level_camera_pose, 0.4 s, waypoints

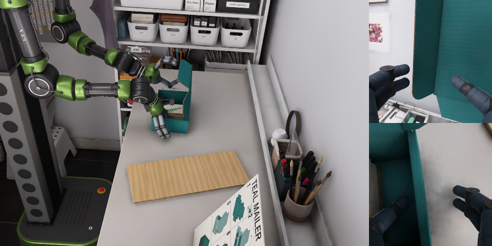R -29 901 1180, 42 90 -13, -13 -8 -99, 71, tips 0 -45 145, 12 43 146, -12 44 146. L 5 717 1338, 94 -27 -20, 28 96 -1, 62, tips 0 39 138, 12 -39 140, -12 -39 140. Base. Camera 923, 3 59 81, 100 -5 0
R493725545542590487487492401071t500500500i500500500m500500500 L501679585594473480528596499062t500500500i500500500m500500500 B500500500

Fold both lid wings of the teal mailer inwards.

R493715545542590486491489401063t500507497i500495497m500494497 L501683592599500486495594466060t500500499i500501499m500502499
